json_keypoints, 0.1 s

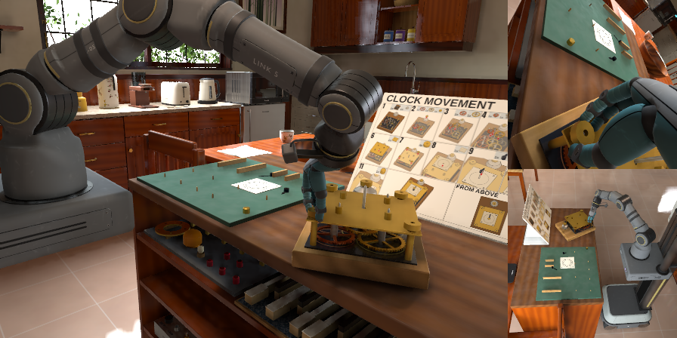R 371 -361 98, 5 -2 -100, 59 81 1, 24, tips 12 20 104, 20 56 105, 5 58 105. Base. Camera -99 -719 323, 65 71 -26, 74 -67 1
{"arm": {"points": [365.3, -358.2, 217.4, 358.0, -378.6, 97.3, 384.0, -343.1, 97.8], "thumb": [12.4, 20.5, 104.4], "index": [19.9, 56.3, 105.3], "middle": [4.9, 57.7, 104.9]}, "base": [0.0, 0.0, 0.000]}

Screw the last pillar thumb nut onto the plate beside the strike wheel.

{"arm": {"points": [366.0, -357.0, 217.0, 356.9, -374.9, 96.9, 385.7, -345.8, 97.4], "thumb": [12.4, 20.0, 104.3], "index": [19.9, 51.3, 105.3], "middle": [4.9, 53.6, 104.9]}, "base": [0.0, 0.1, 0.000]}
